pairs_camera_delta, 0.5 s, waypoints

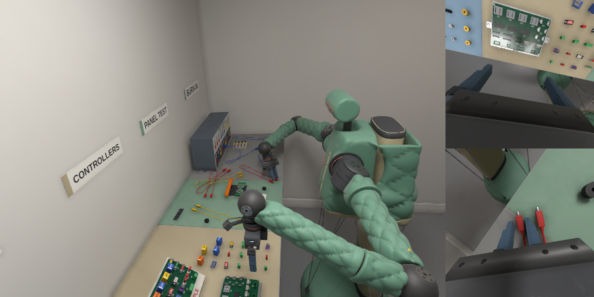R 347 193 1891, 34 94 5, -79 32 -52, 24. L 111 362 975, 10 91 40, 20 -41 89, 110. Base. Camera 987, -10 -91 -40

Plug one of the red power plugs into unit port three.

R: position x=-1 y=-4 z=-2 rotation rx=+0.1 ry=+0.7 rz=+0.1 grip=-24 | L: position x=+0 y=-1 z=+1 rotation rx=+0.0 ry=+0.0 rz=+0.1 | base forward=+0 left=+0 turn_left=+0.1
